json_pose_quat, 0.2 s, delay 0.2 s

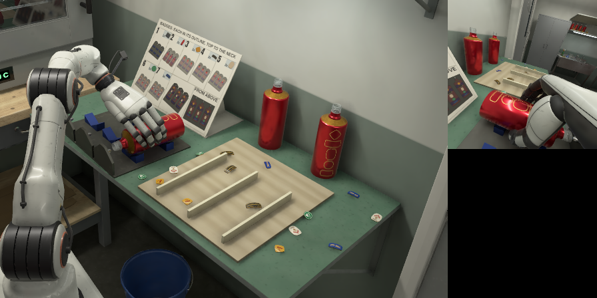R 570 409 72, 40 -12 -91, 9 -98 17, 76, tips 22 16 177, 30 114 178, 6 114 178, -18 113 172, -39 113 155. Base. Camera -144 -826 949, 53 65 -55, 80 -60 7
{"arm": {"position": [0.570, 0.409, 0.072], "rotation": [0.076, 0.975, 0.063, 0.198], "gripper": 0.076, "thumb": [0.022, 0.016, 0.177], "index": [0.030, 0.114, 0.178], "middle": [0.006, 0.114, 0.178], "ring": [-0.018, 0.113, 0.172], "little": [-0.039, 0.113, 0.155]}, "base": [0.000, 0.000, 0.000]}

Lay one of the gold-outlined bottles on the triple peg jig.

{"arm": {"position": [0.569, 0.409, 0.067], "rotation": [0.075, 0.975, 0.061, 0.199], "gripper": 0.061, "thumb": [0.022, 0.049, 0.172], "index": [0.029, 0.097, 0.176], "middle": [0.006, 0.105, 0.176], "ring": [-0.018, 0.109, 0.172], "little": [-0.039, 0.111, 0.155]}}
